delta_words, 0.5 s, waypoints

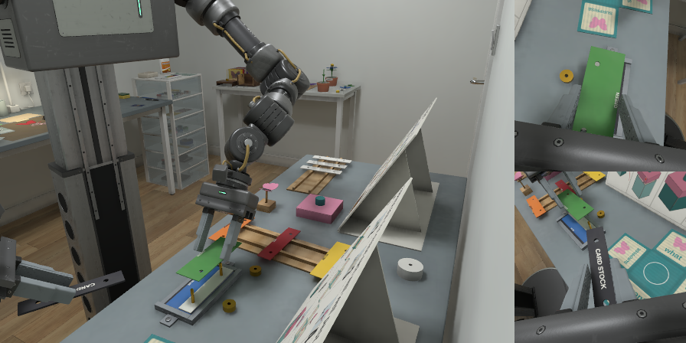R -286 344 446, 68 62 39, 50 0 -87, 27. L -97 402 625, -30 80 -52, -87 0 50, 51. Base. Camera 487, -1 37 93, 100 3 0

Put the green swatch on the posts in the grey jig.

R right 0 cw 1 close 5 L left 19 down 23 near 10 tipaway 0 close 6 B500500501
